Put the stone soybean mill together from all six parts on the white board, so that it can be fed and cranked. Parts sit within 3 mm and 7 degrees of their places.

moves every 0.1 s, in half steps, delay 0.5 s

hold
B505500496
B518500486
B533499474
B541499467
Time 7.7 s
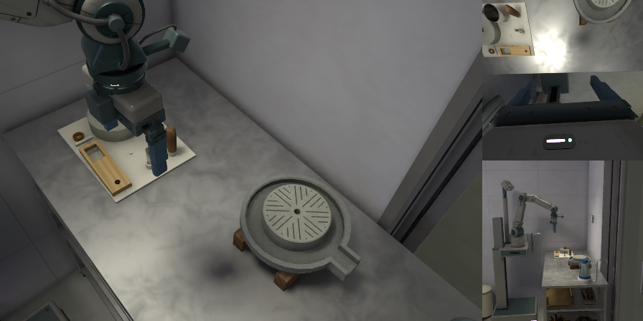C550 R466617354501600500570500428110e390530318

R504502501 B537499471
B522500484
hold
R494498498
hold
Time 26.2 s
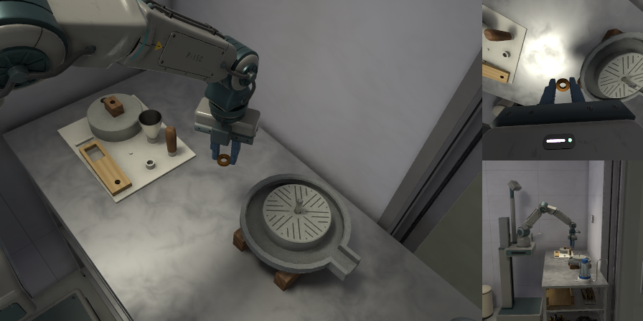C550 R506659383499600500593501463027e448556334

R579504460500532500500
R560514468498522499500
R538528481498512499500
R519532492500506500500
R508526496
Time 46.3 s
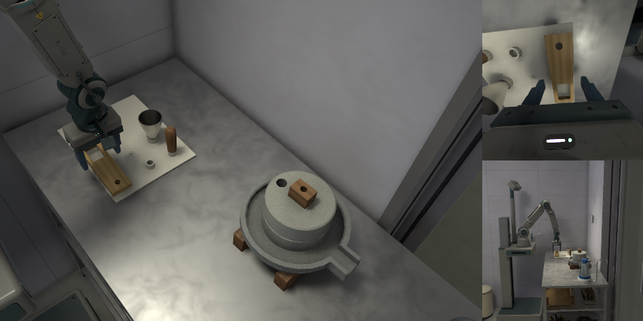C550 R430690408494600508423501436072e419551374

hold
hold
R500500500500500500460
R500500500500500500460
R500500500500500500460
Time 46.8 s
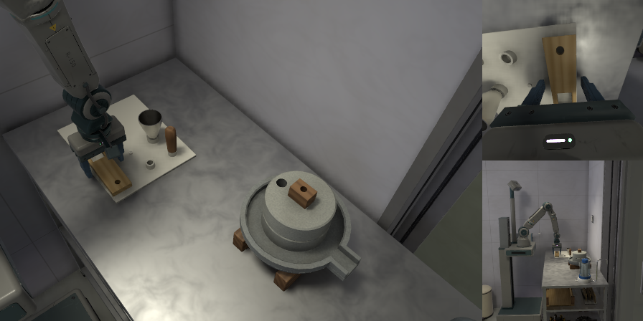C550 R430697408495600507423501436072e421556378

R501500498500500500490
R501494498500500500490
R501482498500500500490
R515464494
R538450484
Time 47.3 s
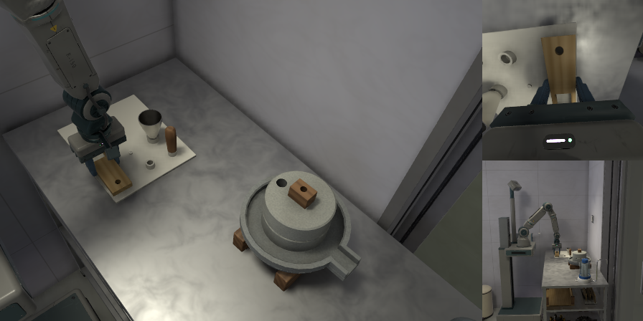C550 R430697408495600508423501436049e421555378

R564442474
R581442464
R592446460497498500500e521478440
R596450458e522484446
R598454460497498498500e520488452
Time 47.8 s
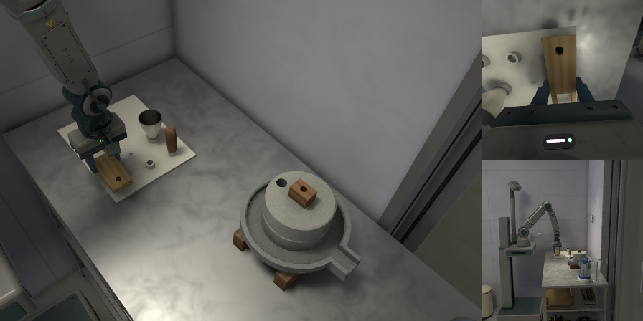C550 R433691406495600508423501436049e420551373

R596456458e518492458
R596454458498498499500
R599456458498498499500
R599456458498498499500
R599458458498498499500
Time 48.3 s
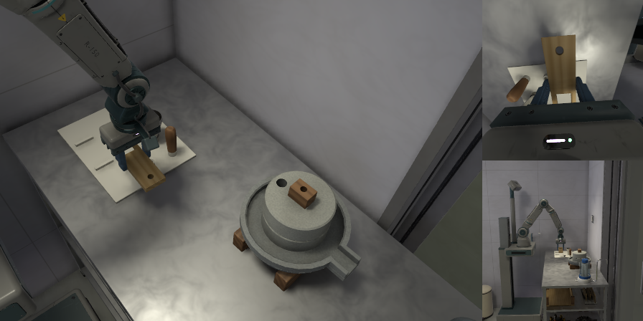C550 R457677396495600506424500435049e425546358

R597456457498498499500
R598456460
R598456460498498499500
R599458458497498498500
R599456458
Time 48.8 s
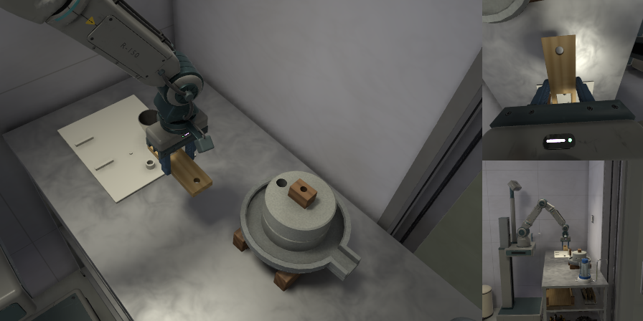C550 R482665385496600505425500433049e430546349

R599456458500498497500
R599458458500498497500
R600460456497498498500
R599464458
R599470458498498499500
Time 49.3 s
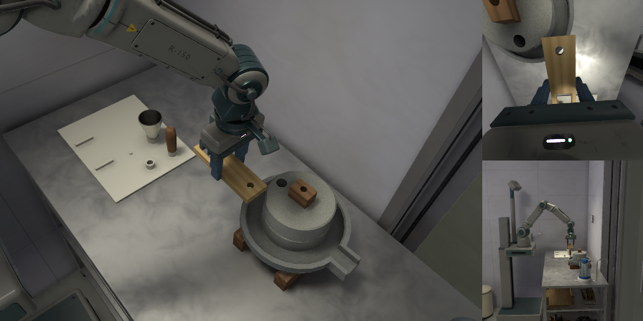C550 R507654374497600503426500432049e439551345

R592484460500498497500
R583502466
R560520476
R535538487
R515538494498500499500
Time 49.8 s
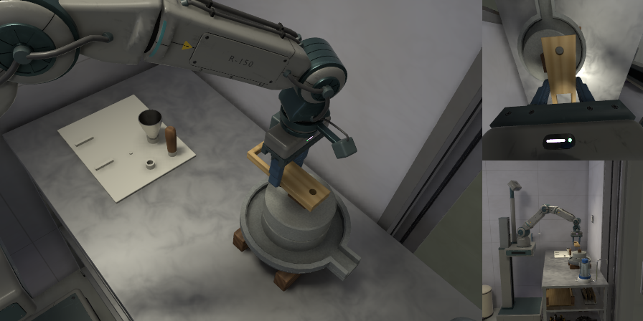C550 R533644363498600501428499431049e452562342

R505528497
R500516500
hold
R500502500
hold
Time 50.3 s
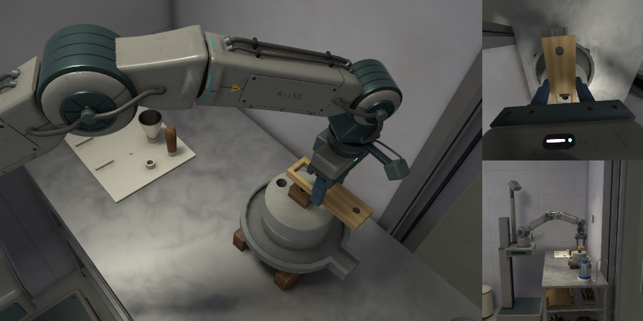C550 R546650357499600501428500431049e462576340

hold
hold
hold
hold
R496504502501498498500
R493512502
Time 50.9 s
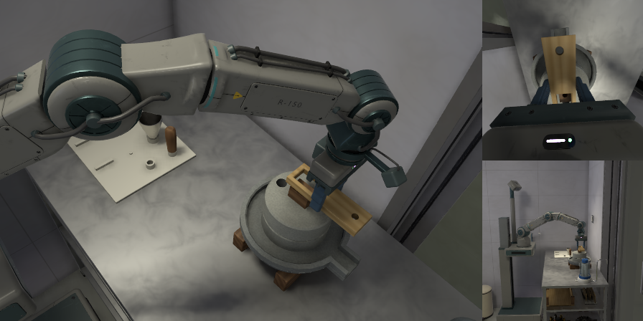C550 R546652357499600500428500431049e462577340

R494516501501498498500e497494490
R497518500
R500524500
R500528500
R500530500
R501526498
R501520498
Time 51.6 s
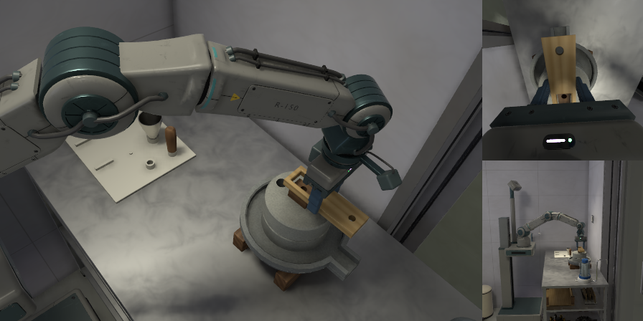C550 R546655357500600501429501430049e462576339

R501514498
hold
hold
hold
R501500498498500499531
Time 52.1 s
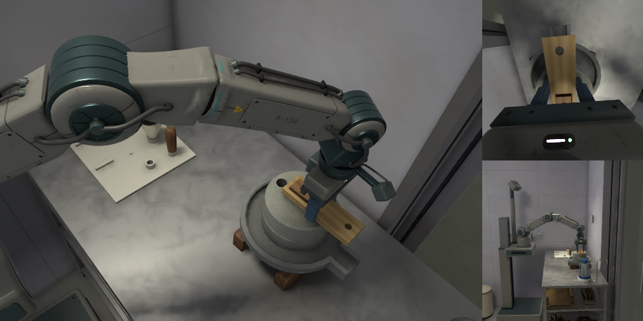C550 R546662357500600501429501430049e463579339

hold
hold
hold
R499492502
R499480502
R498464503
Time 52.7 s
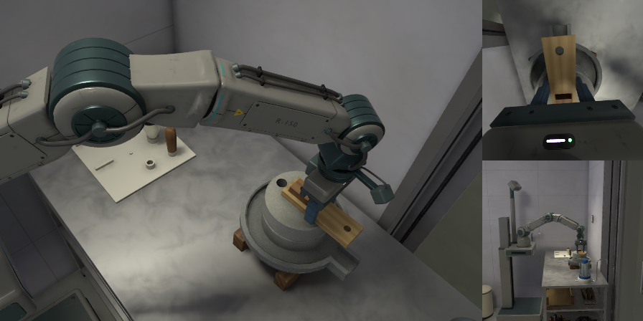C550 R546663357500600501429501430067e463579339

R493452505
R478454518500496500500
R455468538500488500500
R433484557500480500500
R419496568500474500500
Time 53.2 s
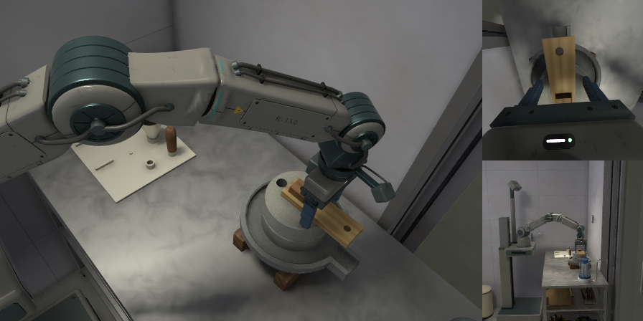C550 R546660357500600501429501430080e462577340

R412504573500470500500
R411510575500468500500
R409512574499466502500
R409514574499466502500
R411514575499466502500
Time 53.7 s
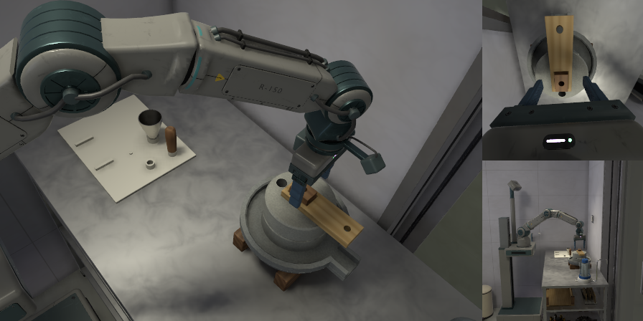C550 R536652366501600501436501423080e453565343

R412514573500466500500e468478518
R412514573500466500500
R412516573500466500500
R411514575500466500500
R411516575499466502500
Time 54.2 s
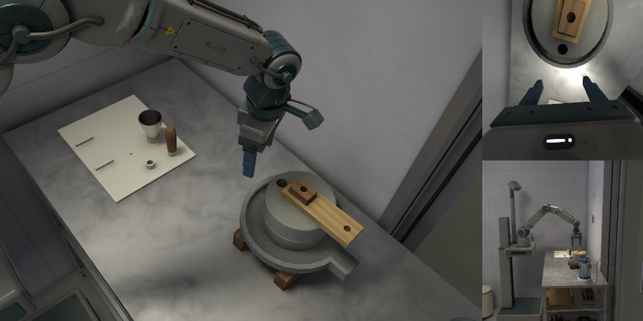C550 R512655386500600500461500408080e442555350

R412514573499468502500
R412516573500466500500
R412518573500466500500
R412522573500466500500
R419528568500470500500
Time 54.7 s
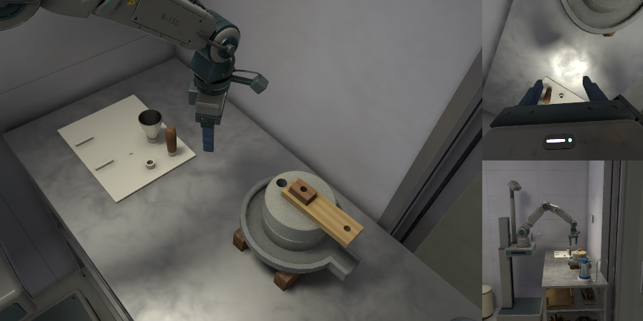C550 R489659405501600500491500400080e434551357

R426532562502474501500
R442538548500482500500e498520534
R463544532500488500500
R482540516
R493528505
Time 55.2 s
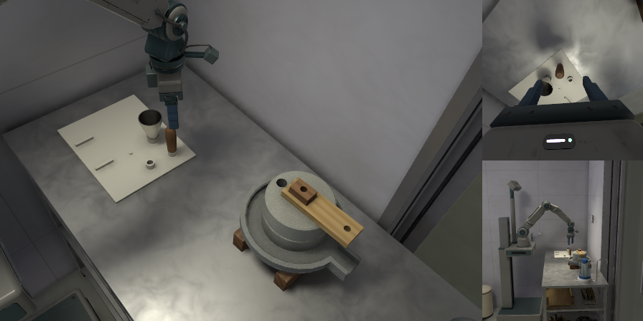C550 R467664424501600499521499402080e428552367

R500516500
hold
hold
R500500500
hold
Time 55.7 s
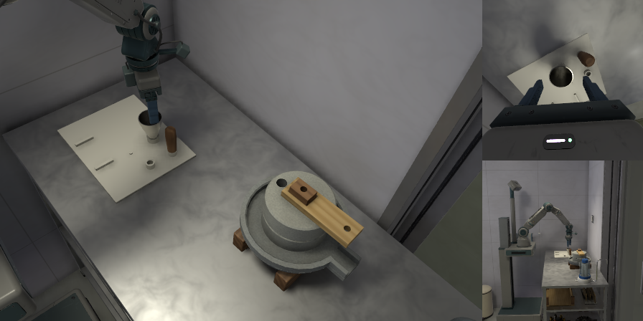C550 R456674434501600499533499406080e429557374

hold
R497512500
R496524502502500501500
R496534502
R500534500
R500528500
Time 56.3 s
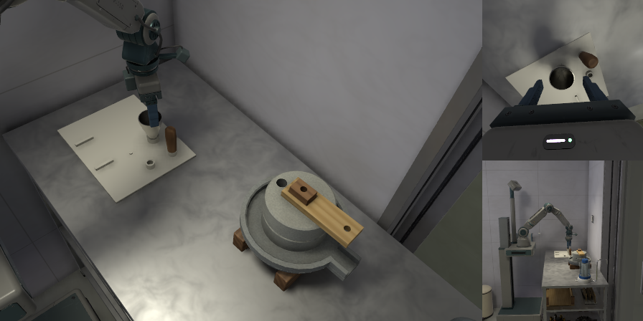C550 R456675434501600500533499406080e429558374

R500518500
R500508500
hold
hold
R500500500500500500460
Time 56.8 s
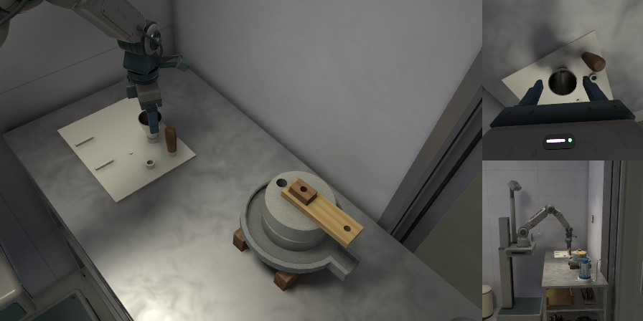C550 R455683434500600500533500406080e431562377

R500500500500500500460
R500500500500500500460
R500500500500500500490
R500498500500500500490
R500488500500500500490
R501472498
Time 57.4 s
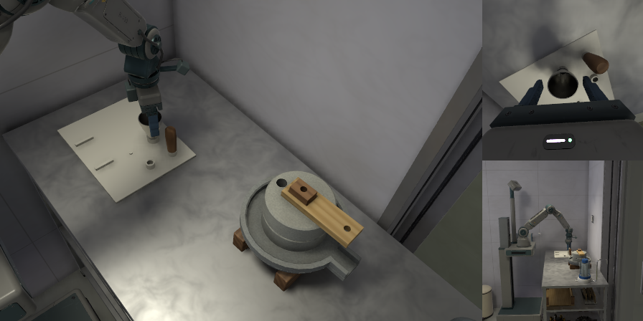C550 R455684434500600500533500406058e431562377

R501454498
R504438495
R514418488
R528406477
R546406465499500502500
R561416451
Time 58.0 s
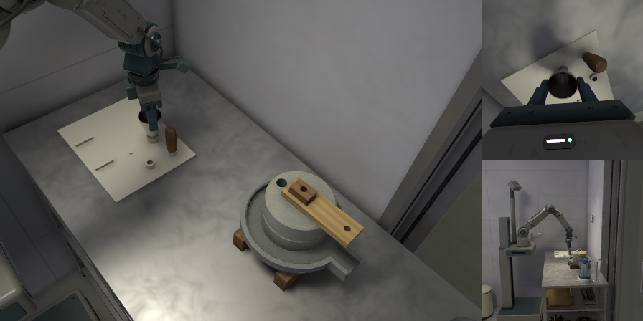C550 R455680434500600500533500406056e430559375

R573432443
R581446436
R586458433
R587468431
R588472429e531504461
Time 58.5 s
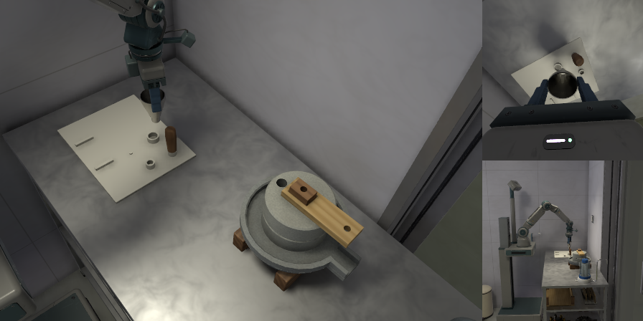C550 R462659428500600500533500406056e427549364

R589474428
R592476427
R591478429
R590478431
R589478428
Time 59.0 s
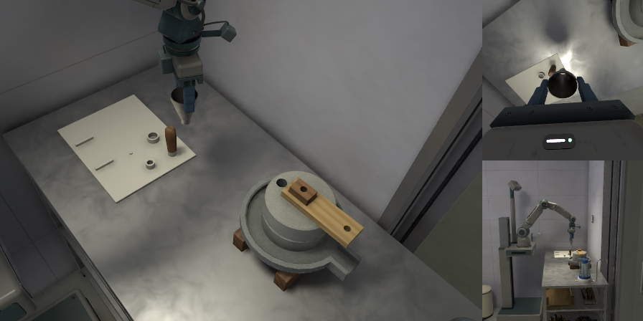C550 R483646411500600500533500406056e432548353

R589482428
R587486431
R579496438
R568506446
R548520461
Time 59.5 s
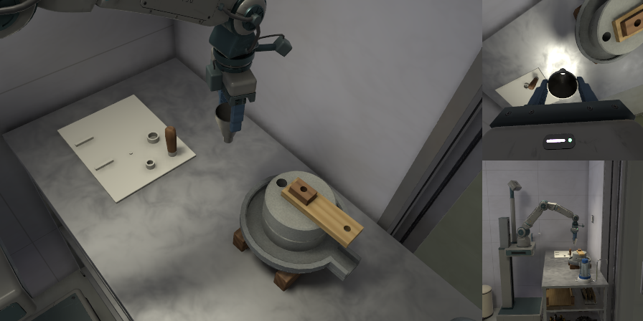C550 R507640392500600500533500406056e440552345

R528530477
R513528490
R502520497
R500510500
hold
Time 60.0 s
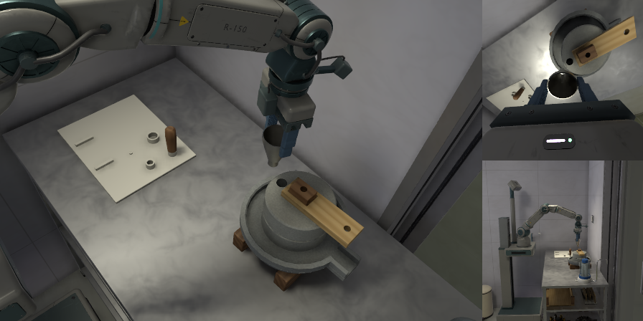C550 R527639376500600499533500406056e450560340

hold
R499500502
hold
hold
hold
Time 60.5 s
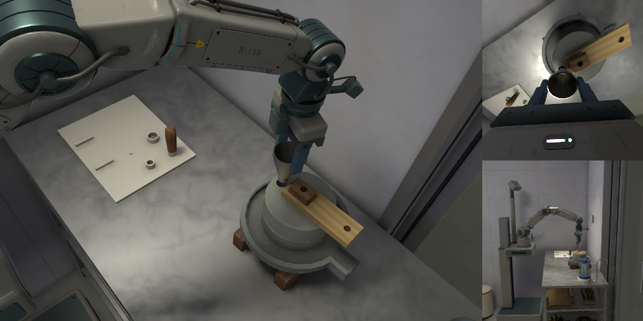C550 R530644374500600499533499406056e452562340

R500508500
R498516499502498501500
R497522500
R498520499503500500500
R499522502
R500524500
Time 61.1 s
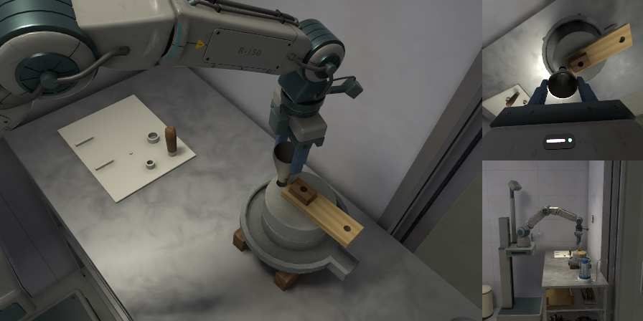C550 R530645374500600499533499406056e452562340

R500522500e508510496
R500514500e507508495
Re502502497
hold
R500502500
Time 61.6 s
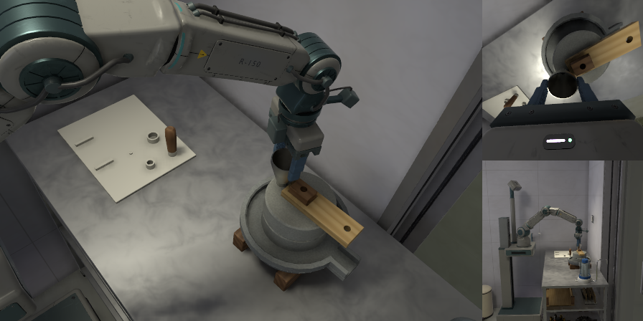C550 R529651374500600501533501406056e453564340

hold
hold
R500502500500500500514
hold
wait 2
R498494499
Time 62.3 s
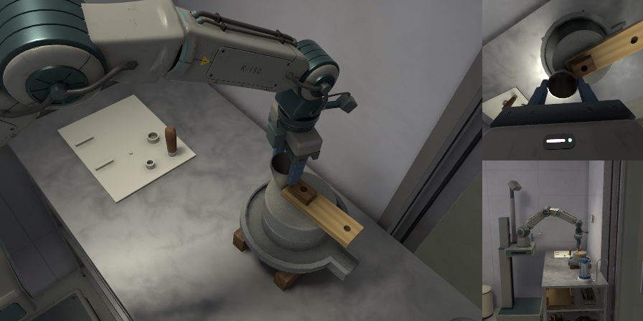C550 R529653374500600501533501406056e454565339

R500482500
R496464502
R490450510
R472454523500500497500
R448470541501500496500
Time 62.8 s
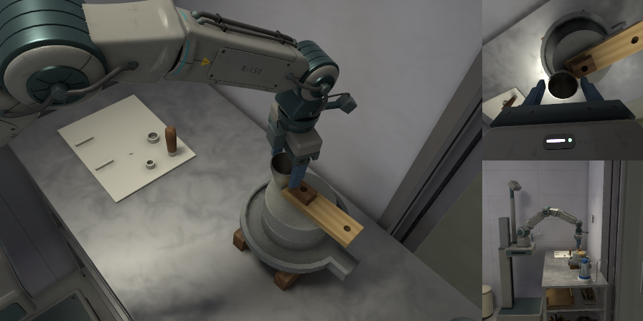C550 R529653374500600501534501406070e454564339

R428490556502500491500
R418506566503500490500
R414518567503500490500
R414526567503500490500
R415530566503500490500
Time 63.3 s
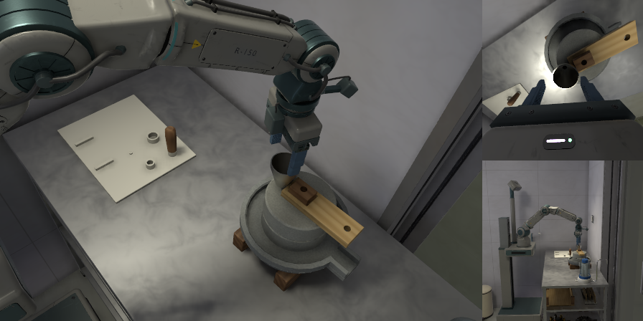C550 R526644377501600501533500406070e448558340

R415532566504500488500
R417534564504500488500e462484529
R417534564503500490500
R418536566503500490500
R418540566504500488500
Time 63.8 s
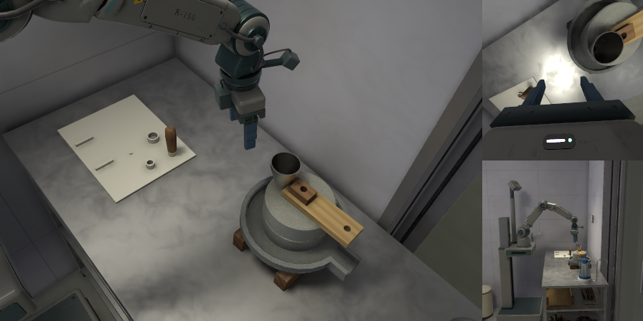C550 R504647394510599503533500406070e434548347

R425544560505500491500
R435546551503500492500
R450548537502500494500
R469546524
R484540510
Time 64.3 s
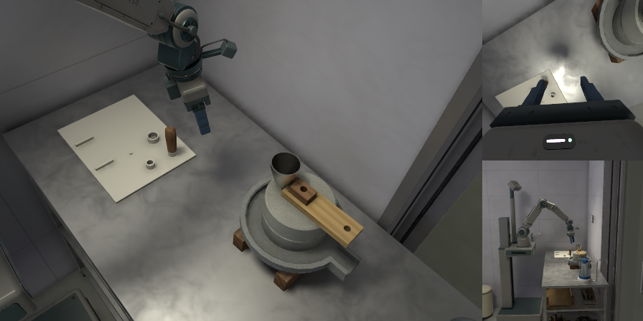C550 R483656411521598507533499406070e424545357

R498528503
R499516502
hold
hold
R501500498
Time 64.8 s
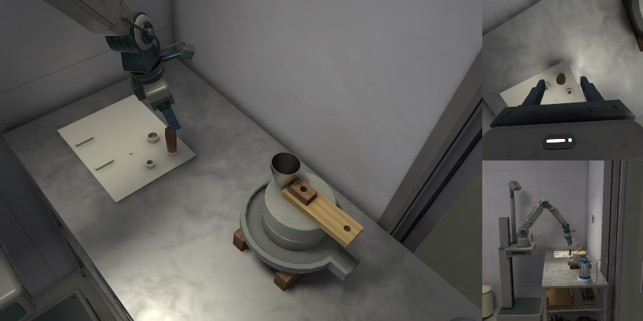C550 R469668422526596509533500406070e420548368

hold
hold
R502510501501500498482
R502524501
R502538501
